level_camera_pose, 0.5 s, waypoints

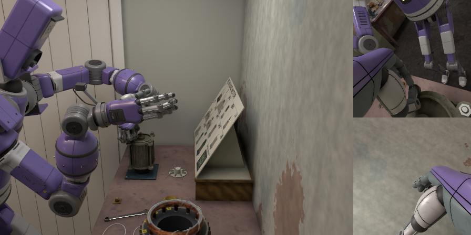R -49 257 861, 79 -18 59, 58 -10 -81, 96, tips 15 -12 123, 21 106 124, 4 106 125, -13 107 122. L -197 585 1274, 0 100 -1, 69 1 72, 1, tips 18 -34 107, 19 -57 109, 7 -45 63, -10 -43 56. Base. Camera 747, 0 35 94, 100 0 0
R488564465579482559558490419096t500500500i500500500m500500500r500500500 L451646568500600499569501572001t500500500i500500500m500500500r500500500 B500500500

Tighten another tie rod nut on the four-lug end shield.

L451647568500600500576500564000t502477485i505522483m500500501
